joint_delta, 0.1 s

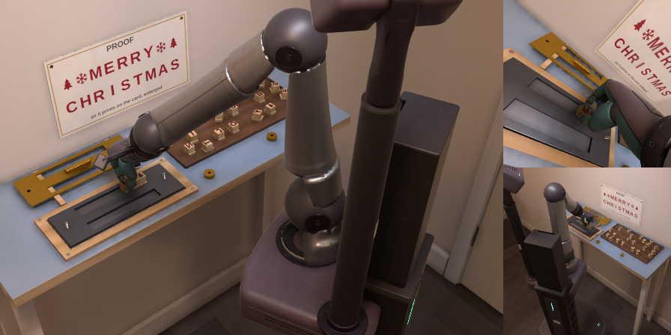R joints -26 10 -15 124 -56 25 84, 476 23 30, 1 -3 -100, 90 -43 2, 6, tips 16 33 124, 16 61 126, 7 45 63, -10 43 56, -22 41 51. Torso joints 566. Base. Camera -205 874 1013, 31 -68 -66, -90 -43 2

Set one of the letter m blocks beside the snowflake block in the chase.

R500501500500499500502504t500496500i500504500m500500500r500500500l501499501 B500500500
